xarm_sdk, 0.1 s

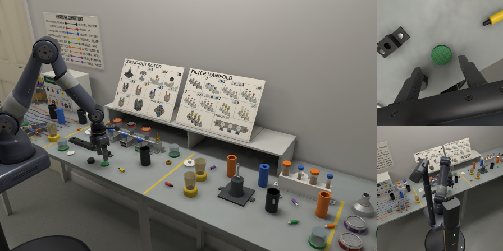R 328 -261 52, 1 0 -100, -35 -94 0, 62. Base. Camera -587 -1347 853, 76 49 -43, 54 -84 -1
arm.set_servo_cartesian([328.1, -261.1, 52.5, -179.8, -0.3, -20.3])
arm.set_gripper_position(481)
base.move(0.0, 0.0, 0.0)

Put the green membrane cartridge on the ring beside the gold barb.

arm.set_servo_cartesian([328.3, -260.8, 49.8, -179.9, -0.3, -20.2])
base.move(0.0, 0.2, 0.0)
